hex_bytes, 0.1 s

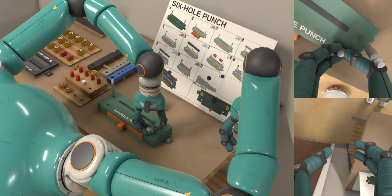R 230 697 665, 0 100 0, -86 0 51, 40, tips 0 -29 146, 12 28 146, -12 28 146. L 13 859 897, 0 100 0, 97 0 -23, 2, tips 0 10 144, 12 -10 146, -12 -9 146. Base. Camera 909, 0 64 77, 100 -1 0

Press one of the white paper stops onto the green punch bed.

800800800800800800AE28008008008008008008008008008007FF7F3800800800FFF800800800800800800800800800800800800
